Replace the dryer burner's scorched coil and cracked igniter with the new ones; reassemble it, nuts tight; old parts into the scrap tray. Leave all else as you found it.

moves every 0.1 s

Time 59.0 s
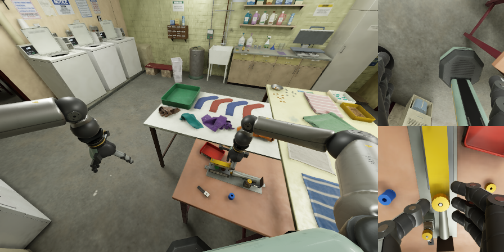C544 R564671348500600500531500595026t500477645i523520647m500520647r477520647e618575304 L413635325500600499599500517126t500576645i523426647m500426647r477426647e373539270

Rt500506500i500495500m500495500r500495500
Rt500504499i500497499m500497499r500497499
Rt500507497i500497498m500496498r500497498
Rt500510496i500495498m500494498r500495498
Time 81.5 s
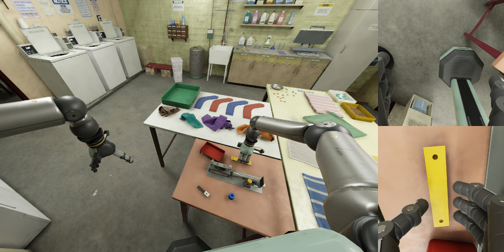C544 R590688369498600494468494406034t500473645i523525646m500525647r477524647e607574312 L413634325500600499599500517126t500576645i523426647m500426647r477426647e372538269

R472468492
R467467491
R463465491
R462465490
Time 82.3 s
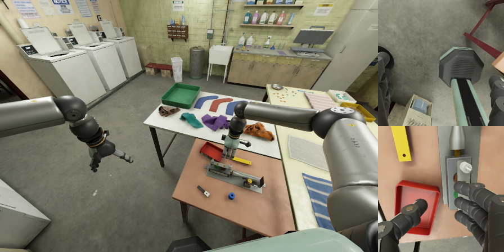C544 R557663361498600495468494406036t500473645i523525646m500526647r477526647e606563316 L413634325500600499599500517126t500576645i523426647m500426647r477426647e372538270

R458498489e476494513
R466500491
R473504493
R479510493
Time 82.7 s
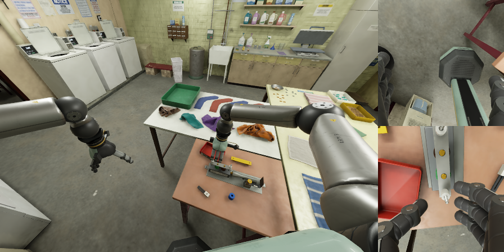C544 R542664357498600494468494406036t500473645i523525646m500526647r477526647e597563321 L413635325500600499599500517126t500576645i523426647m500426647r477426647e373539270

R488517496
R496523498
R500525499
R501521499
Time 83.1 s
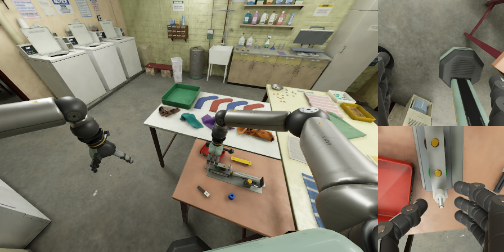C544 R538673357498600494468494406036t500473645i523525646m500526647r477526647e593568322 L413635325500600499599500517126t500576645i523426647m500426647r477426647e373539270

R501512498
hold
hold
R500499499
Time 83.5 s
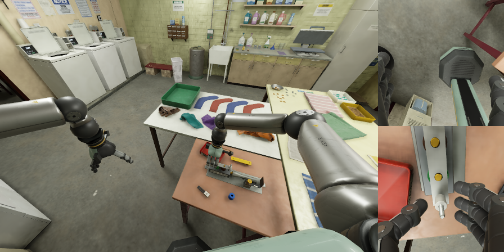C544 R539677356498600494468494406036t500473645i523525646m500526647r477526647e592570322 L413635325500600499599500517126t500576645i523426647m500426647r477426647e373539270

Rt500502500i500499500m500498500r500498500
Rt500506500i500495500m500494500r500494500
Rt500509500i500492500m500491500r500491500
Rt500511500i500490500m500489500r500489500
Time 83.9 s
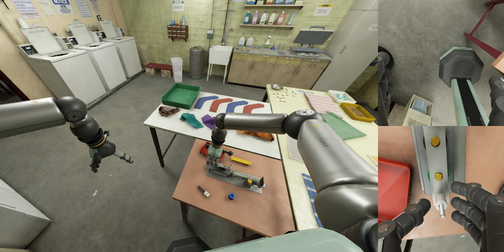C544 R538677357498600494468494406024t500478645i523520646m500520647r477520647e592570322 L413635325500600499599500517126t500576645i523426647m500426647r477426647e373539270

Rt500506500i500490500m500494500r500494500
Rt500506500i500495500m500494500r500494500
Rt500505500i500496500m500496500
Rt500504499i500500499m500497499r500498499
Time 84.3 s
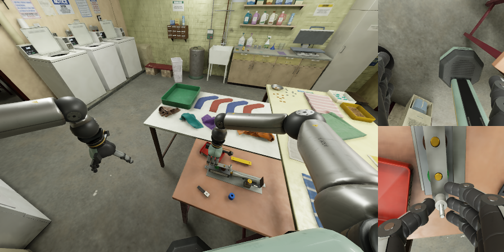C544 R538677357498600494468494406013t500484646i523513646m500515648r477513647e592570322 L413635325500600499599500517126t500576645i523426647m500426647r477426647e373539270

Rt500505497i500499499m500496498r500498498
R501494499r500499499
R501488499t500506498i500498500m500494498r500497500
R500481499
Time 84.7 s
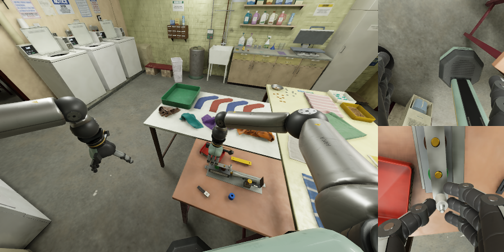C544 R539674356498600494468494406012t500485644i523512646m500515647r477511646e593569321 L413635325500600499599500517126t500576645i523426647m500426647r477426647e373539270

R501478499t500505499
R500477498
R501481498
R500488499
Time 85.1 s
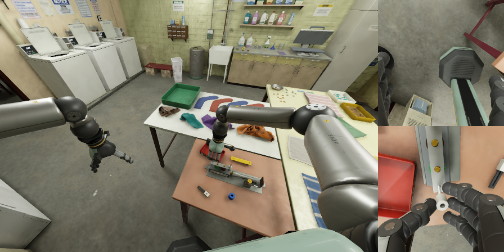C544 R539665357498600494468494406012t500486645i523511646m500515647r477509646e595564321 L413635325500600499599500517126t500576645i523426647m500426647r477426647e373539270

hold
hold
hold
R494497496
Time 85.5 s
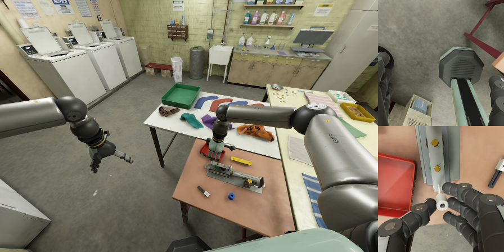C544 R538665356498600494468494406012t500486645i523511646m500515647r477509646e595564321 L413635325500600499599500517126t500576645i523426647m500426647r477426647e373539270

R488494493e492496504
R484495492
R480498490
R474504488
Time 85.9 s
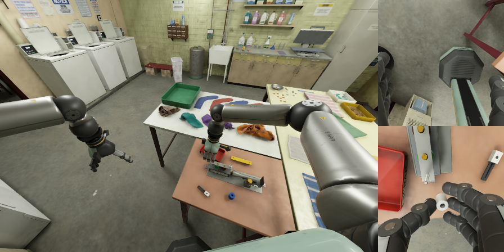C544 R530662353498600494468494406012t500486645i523511646m500515647r477509646e592562323 L413634325500600500599500517126t500576645i523426647m500426647r477426647e373538270

R469512485
R466523484
R464533484
R468538485t500504499m500492498
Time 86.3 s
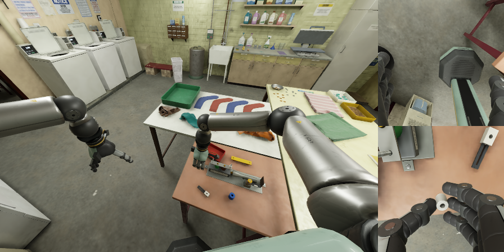C544 R516674347498600494468494406012t500486645i523511646m500515647r477509646e580569326 L413634325500600499599500517126t500576645i523426647m500426647r477426647e373538270

R470538486
R476533488
R481527490
R487524493e481514498
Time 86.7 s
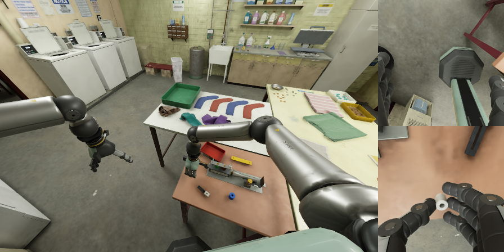C544 R505688342498600494468494406012t500485645i523511646m500515648r477509646e569579326 L413634325500600499599500517126t500576645i523426647m500426647r477426647e373538269

R491524495e484513497
R495520497e489511497
R499514498
R501506499
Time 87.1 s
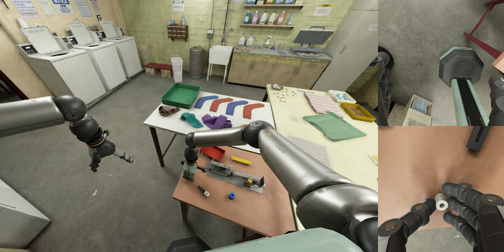C544 R503696341498600494468494406012t500485645i523511646m500515648r477509646e564584325 L413634325500600499599500517126t500576645i523426647m500426647r477426647e373538269

hold
R502500499
hold
Rt500503499m500495498
R501500499t500501500m500498500
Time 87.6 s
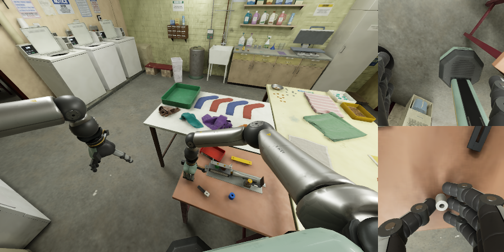C544 R503696342498600494468494406012t500485645i523511646m500515647r477509646e564584325 L413634325500600499599500517126t500576645i523426647m500426647r477426647e373538270

R501500499500499500500t500499500m500501500
Ri500501500r500501500
R501500499500501501500t500499500i500502500m500501500r500502500
Rt500499500m500501500
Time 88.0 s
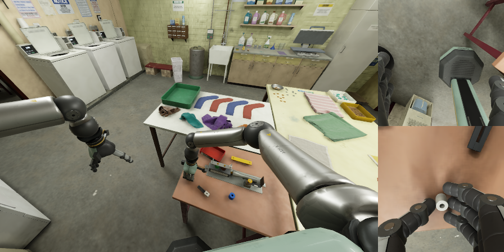C544 R503696341497600494467494406015t500484645i523512646m500516648r477510646e564584324 L413634325500600499599500517126t500576645i523426647m500426647r477426647e373538270

R501497499t500496500i500504500m500503500r500504500
R501487499t500493499i500507500m500505499r500509500
R503475500t500492500i500509501m500506499r500511501
R510470500
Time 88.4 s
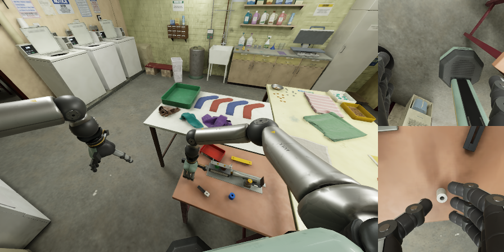C544 R504689342497600494467494406026t500478645i523519646m500521647r477519646e567581325 L414634325500600499599500517126t500576645i523426647m500426647r477426647e373538269

R517469500t500497500
R525469501m500501500
R531469502i500501500r500501500
R536467503
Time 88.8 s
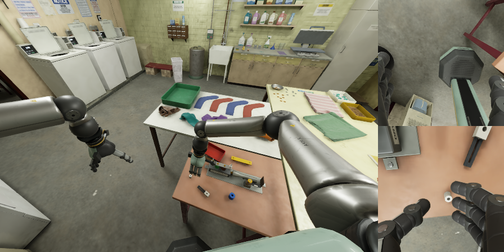C544 R515676343497600495467494406029t500476645i523522647m500523647r477522647e578573325 L413634325500600499599500517126t500576645i523426647m500426647r477426647e373538269

R538466502e533476495
R541469502
R544474503
R548483503
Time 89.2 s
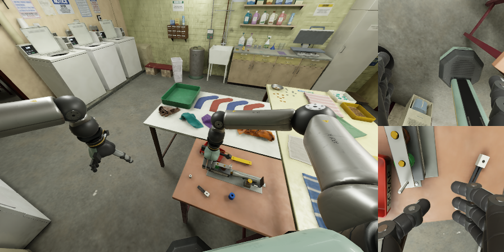C544 R533664344497600494467494406029t500476645i523522647m500523647r477522647e595564321 L413634325500600499599500517126t500576645i523426647m500426647r477426647e373538270

R550492504
R551497504
R548498504
R540499503e520494487
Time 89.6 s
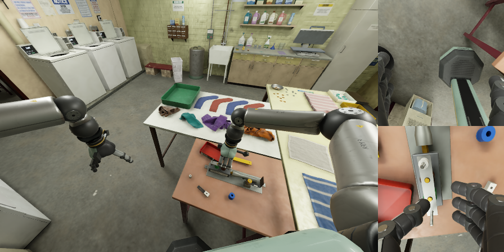C544 R554663347497600494467493406029t500476645i523522647m500523647r477522647e610562313 L413634325500600499599500517126t500576645i523426647m500426647r477426647e372538270

R532501502
R526505501
R520511501
R511518500
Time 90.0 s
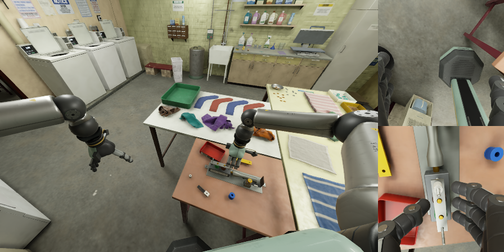C544 R564666348497600494467493406029t500476645i523522647m500523647r477522647e616561309 L413633325500600499599500517126t500576645i523426647m500426647r477426647e372538270

R504523499
R500523499
R499520499
R499511498
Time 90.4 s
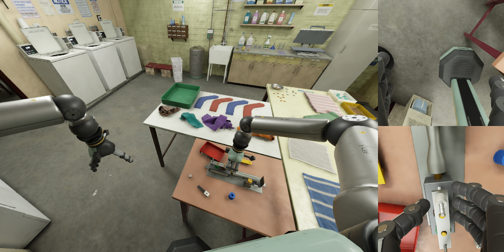C544 R564675348497600494467493406029t500476645i523522647m500523647r477522647e614565309 L413633325500600499599500517126t500576645i523426647m500426647r477426647e373538269

hold
R500499499
hold
Rt500502500i500498500m500498500r500498500
Rt500505500i500495500m500494500r500494500
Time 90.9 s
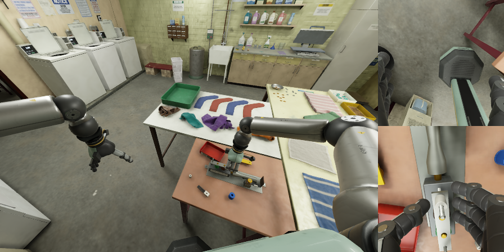C544 R564675348497600494467493406029t500476645i523522647m500522647r477522647e614566309 L413633325500600499599500517126t500576645i523426647m500426647r477426647e372538270

Rt500509500i500492500m500491500
Rt500505500i500495500m500494500r500494500
Rt500505500i500495500m500494500r500494500
Rt500501500i500499500m500499500r500499500
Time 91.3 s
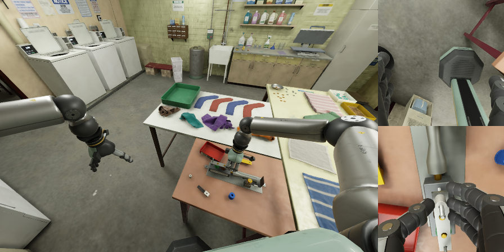C544 R564675348497600494467493406015t500483645i523515647m500515647r477515647e614566309 L413633325500600499599500517126t500576645i523426647m500426647r477426647e373538269

Rt500505498i500498499m500497499r500498499
Rt500506498i500498499m500497498
R500498499i500498499m500496498r500498499
R500493499i500498500
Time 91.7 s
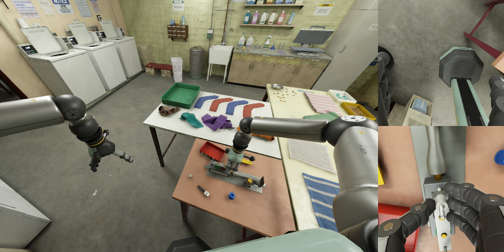C544 R564675348497600494467493406013t500485644i523513646m500515647r477513646e614566309 L413633325500600499599500517126t500576645i523426647m500426647r477426647e373538269

R500488499m500495499
R500482499
R500478498
R500478498m500494498r500499500
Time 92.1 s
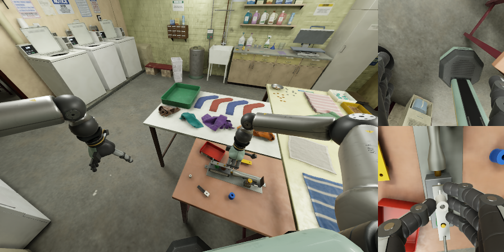C544 R564668348497600494467494406012t500485644i523512646m500515647r477513646e616563308 L413633325500600499599500517126t500576645i523426647m500426647r477426647e372538269

R500481499
R500488499
hold
hold
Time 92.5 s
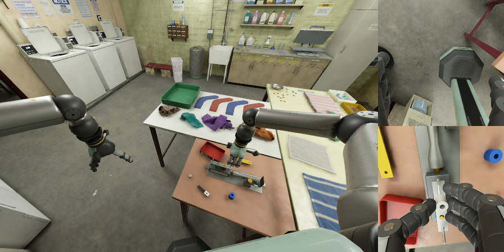C544 R564663348497600494467494406012t500485644i523512646m500515647r477512646e617561308 L413633325500600499599500517126t500576645i523426647m500426647r477426647e373538270

hold
R493496501
R487494503500501499500
R483495504500503499500e485497512
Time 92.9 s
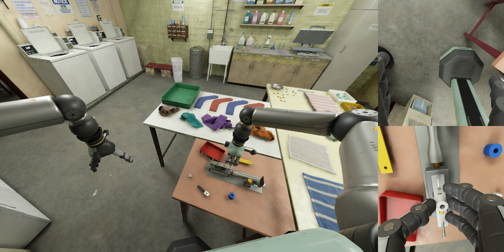C544 R561662349498600494466494406012t500485644i523512646m500515647r477512646e615561309 L413633325500600499599500517126t500576645i523426647m500426647r477426647e372538270

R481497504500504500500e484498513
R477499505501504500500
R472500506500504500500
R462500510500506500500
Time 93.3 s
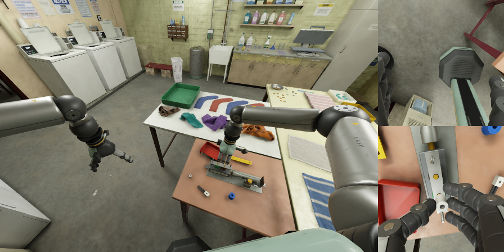C544 R550662352497600494460494409012t500485644i523512646m500515647r477512646e607561315 L413634325500600499599500517126t500576645i523426647m500426647r477426647e372538270

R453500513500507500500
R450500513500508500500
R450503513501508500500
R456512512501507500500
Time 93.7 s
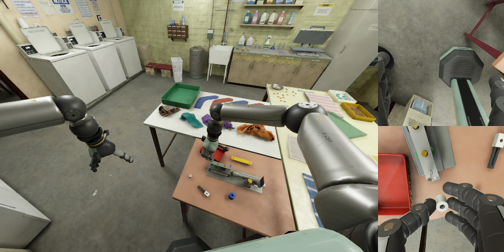C544 R529664358497600495450494414012t500485644i523512646m500515647r477512646e590564323 L413634325500600499599500517126t500576645i523426647m500426647r477426647e373538269

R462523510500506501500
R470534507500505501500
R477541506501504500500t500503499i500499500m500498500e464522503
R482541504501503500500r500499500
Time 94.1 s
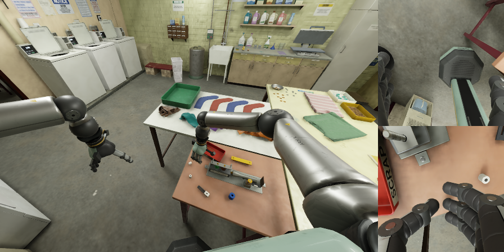C544 R516680361497600495444494418004t500489643i523511646m500510646r477512646e574573326 L413634325500600500599500517126t500576645i523426647m500426647r477426647e373538269

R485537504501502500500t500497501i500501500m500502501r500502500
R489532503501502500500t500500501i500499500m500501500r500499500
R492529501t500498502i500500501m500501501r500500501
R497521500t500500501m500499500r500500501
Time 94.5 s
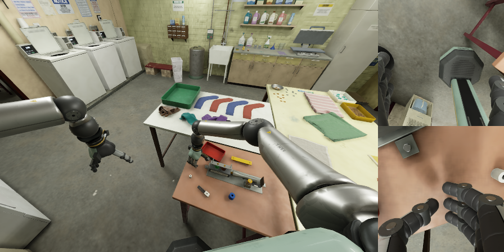C544 R511694363497600495442494419006t500488644i523511646m500511646r477512646e563582325 L414634325500600499599500517126t500576645i523426647m500426647r477426647e373538269

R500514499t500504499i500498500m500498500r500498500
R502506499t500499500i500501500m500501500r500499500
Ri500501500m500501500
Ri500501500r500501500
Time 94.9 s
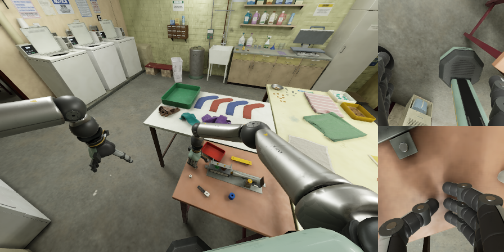C544 R511696363497600495442494419006t500488644i523511647m500511646r477511646e561584324 L413634325500600499599500517126t500576645i523426647m500426647r477426647e373538269

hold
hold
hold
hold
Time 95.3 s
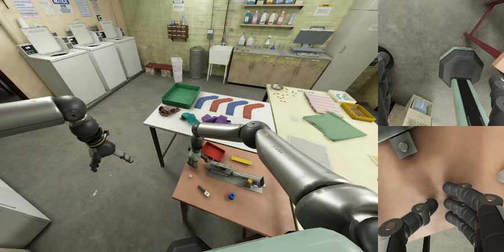C544 R511696363496600495442494419007t500487645i523511647m500511646r477512646e561584324 L413634325500600499599500517126t500576645i523426647m500426647r477426647e373538269

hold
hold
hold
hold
